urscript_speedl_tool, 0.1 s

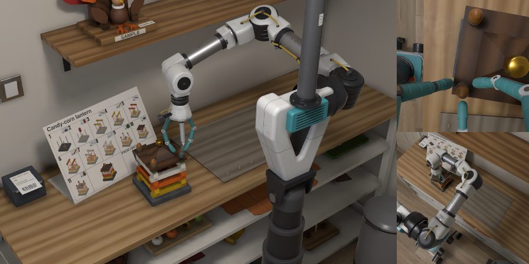R -68 1296 1756, -1 100 -2, -19 2 98, 33, tips 0 -23 200, 21 12 200, -20 11 200. Base. Camera 1482, 0 57 82, 100 0 0

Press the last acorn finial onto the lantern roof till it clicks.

speedl(in_tool([-0.003, 0.002, 0.000, 0.00, 0.00, 0.00]), a=5)
rq_move(206)
set_thumb([0.000, 0.000, 0.000])
set_index([0.000, 0.000, 0.000])
set_middle([0.000, 0.000, 0.000])
set_base([0.000, 0.000, 0.00])
